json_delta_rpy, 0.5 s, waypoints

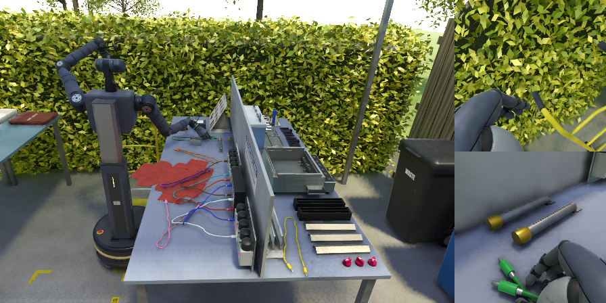R 476 -648 13, 31 -53 -79, -85 -53 2, 10, tips 17 30 124, 15 66 125, 6 44 73, -10 40 65, -22 39 59. L 528 144 590, 0 0 -100, -100 0 0, 96, tips 15 12 123, 21 -106 124, 4 -106 125, -13 -107 122, -28 -104 102. Base. Camera -1911 -629 1081, 89 -7 -45, -6 -100 4

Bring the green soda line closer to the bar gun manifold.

{"right": {"position": {"x": 5.1, "y": 3.2, "z": 18.2}, "rotation": {"roll": 0.5, "pitch": 0.3, "yaw": 0.1}, "grip": 0.14, "thumb": {"thumb_x": -2.8, "thumb_y": -3.8, "thumb_z": 1.2}, "index": {"index_x": -0.5, "index_y": 1.1, "index_z": 1.0}, "middle": {"middle_x": 0.1, "middle_y": -0.6, "middle_z": 1.1}, "ring": {"ring_x": 0.0, "ring_y": -0.1, "ring_z": 0.2}, "little": {"little_x": 0.6, "little_y": 0.1, "little_z": 0.3}}, "left": {"position": {"x": 1.2, "y": -1.5, "z": -0.4}, "rotation": {"roll": 0.1, "pitch": 0.1, "yaw": 0.0}}}
